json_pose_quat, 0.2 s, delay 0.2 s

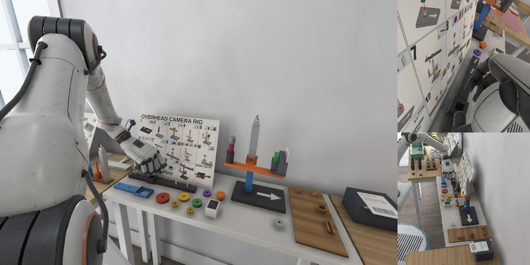R 484 423 47, 17 5 -98, 35 -93 1, 28, tips 24 32 155, 23 101 156, 8 62 105, -14 57 94, -30 56 85. Camera 74 -211 481, 72 62 -31, 65 -76 1
{"arm": {"position": [0.484, 0.423, 0.047], "rotation": [0.011, -0.980, -0.180, -0.088], "gripper": 0.028, "thumb": [0.024, 0.032, 0.155], "index": [0.023, 0.101, 0.156], "middle": [0.008, 0.062, 0.105], "ring": [-0.014, 0.057, 0.094], "little": [-0.030, 0.056, 0.085]}}

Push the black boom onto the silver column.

{"arm": {"position": [0.484, 0.423, 0.042], "rotation": [0.016, -0.980, -0.179, -0.088], "thumb": [0.024, 0.033, 0.155], "middle": [0.009, 0.062, 0.105], "little": [-0.030, 0.055, 0.084]}}
